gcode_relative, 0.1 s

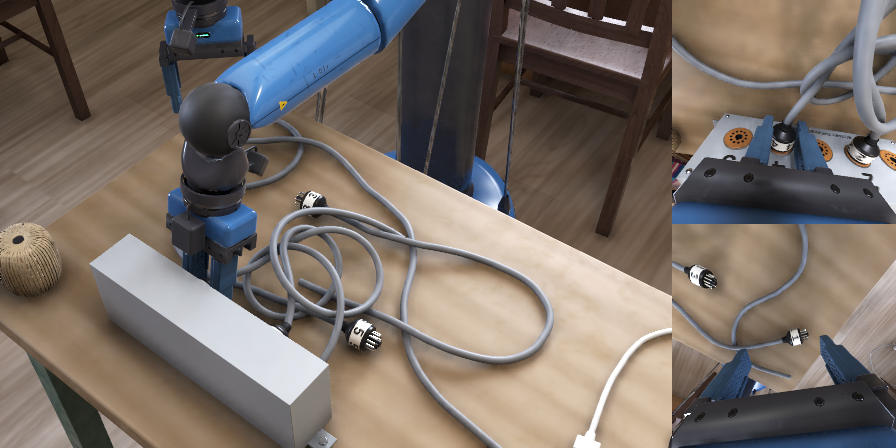R 449 -63 104, 7 7 -100, 59 -81 -1, 94. L 684 105 46, 24 -2 -97, 10 99 1, 31. Camera 1128 595 804, -58 -40 -72, -54 84 -3

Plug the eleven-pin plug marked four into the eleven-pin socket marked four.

T1 G91 G1 X0.1 Y0.0 Z0.0
T2 G91 G1 X0.1 Y0.1 Z0.0 A-0.4 B-0.1 C-0.1 S45.8
